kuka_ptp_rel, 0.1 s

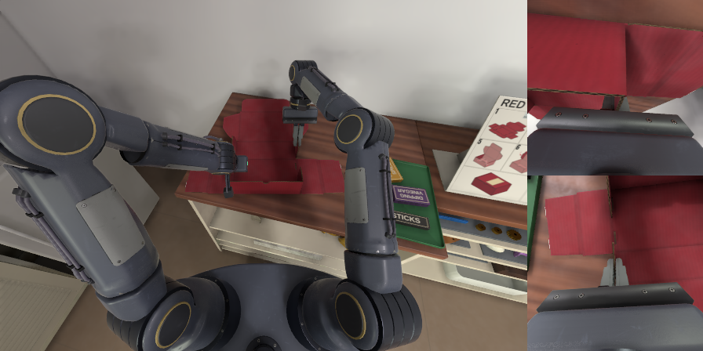R joints -8 67 11 35 -22 109 18, 570 -119 862, -44 0 -90, 1 100 0, 2. L joints -22 30 -2 119 -81 26 88, 487 105 823, 52 -1 -85, 1 100 0, 2. Torso joints 403. Base. Head 0 55. Camera 45 0 1406, 57 0 -82, 0 -100 0

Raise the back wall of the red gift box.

R: PTP_REL {A1 0.02, A2 -1.05, A3 0.01, A4 1.79, A5 -0.11, A6 -1.54, A7 0.28}
R: GRIP(0.0)
L: GRIP(0.1)
